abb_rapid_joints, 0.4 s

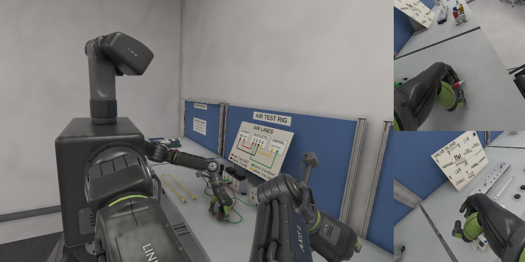R joints 15 84 -12 133 46 -67 132, 467 -355 224, 58 50 -65, 49 -85 -22, 12, tips 17 28 106, 17 66 108, 6 44 74, -10 40 66, -21 39 59. L joints 55 37 -70 83 98 -62 -39, 449 75 1, -26 -6 -96, -25 97 0, 12, tips 17 -28 106, 17 -67 108, 6 -43 74, -10 -40 66, -21 -39 60. Torso joints 471. Base. Camera 15 -596 535, 43 89 -18, 90 -43 4
T_ROB_R: MoveAbsJ [14.8,84.2,-12.2,132.7,45.9,-66.9,132.3], vmax, fine, tool0;
T_ROB_R: g_MoveTo 12.2;
T_ROB_R: Set_thumb [17.2,27.7,106.1];
T_ROB_R: Set_index [17.5,66.2,107.8];
T_ROB_R: Set_middle [6.1,43.5,73.9];
T_ROB_R: Set_ring [-9.7,40.5,65.7];
T_ROB_R: Set_little [-21.5,39.1,59.1];
T_ROB_L: MoveAbsJ [54.6,36.7,-70.0,83.0,98.3,-61.8,-38.8], vmax, fine, tool0;
T_ROB_L: g_MoveTo 12.3;
T_ROB_L: Set_thumb [16.9,-28.1,106.1];
T_ROB_L: Set_index [17.1,-67.3,108.4];
T_ROB_L: Set_middle [6.2,-43.5,74.4];
T_ROB_L: Set_ring [-9.6,-40.5,65.8];
T_ROB_L: Set_little [-21.4,-39.0,59.8];
Set_torso [470.7];
Set_base [0.0,0.0,0.0];

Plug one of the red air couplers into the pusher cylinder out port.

T_ROB_R: MoveAbsJ [14.6,84.3,-12.3,132.8,45.7,-66.7,132.4], vmax, fine, tool0;
T_ROB_R: g_MoveTo 12.5;
T_ROB_R: Set_thumb [17.3,27.6,106.1];
T_ROB_R: Set_index [17.5,66.0,107.7];
T_ROB_R: Set_middle [6.6,43.5,73.9];
T_ROB_R: Set_ring [-9.7,40.6,65.8];
T_ROB_R: Set_little [-21.3,39.1,59.2];
T_ROB_L: MoveAbsJ [55.3,35.9,-69.7,79.2,101.6,-67.5,-48.7], vmax, fine, tool0;
T_ROB_L: g_MoveTo 12.4;
T_ROB_L: Set_thumb [16.9,-28.0,106.2];
T_ROB_L: Set_index [16.8,-67.9,109.0];
T_ROB_L: Set_middle [6.1,-43.3,75.0];
T_ROB_L: Set_ring [-10.2,-40.5,66.2];
T_ROB_L: Set_little [-21.0,-39.7,59.5];
Set_torso [471.8];
Set_base [-0.1,0.0,0.0];
